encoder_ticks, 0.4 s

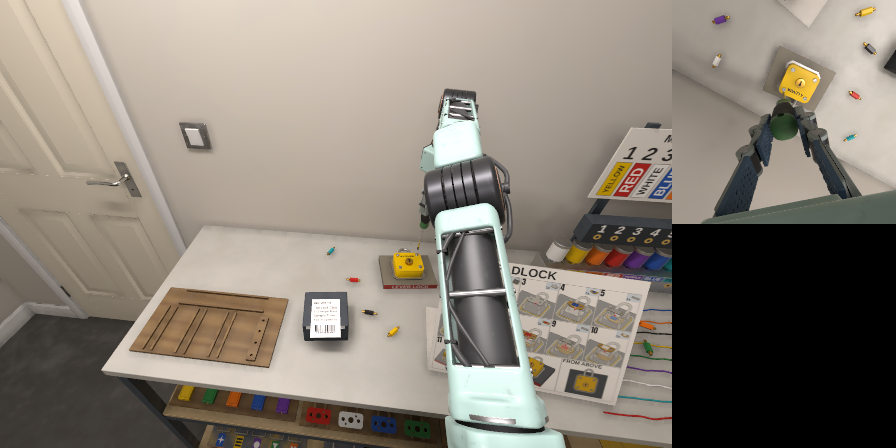R joints -6 62 -29 35 27 83 123, 729 -27 271, 6 1 -100, -73 68 -4, 31. Torso joints 447. Base. Camera 5 146 774, 77 10 -63, 13 -99 0
1979,2758,1715,2446,2354,2990,3445,31,447,0,0,2048

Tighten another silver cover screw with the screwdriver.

1999,2744,1795,2450,2280,2982,2901,0,447,0,0,2048
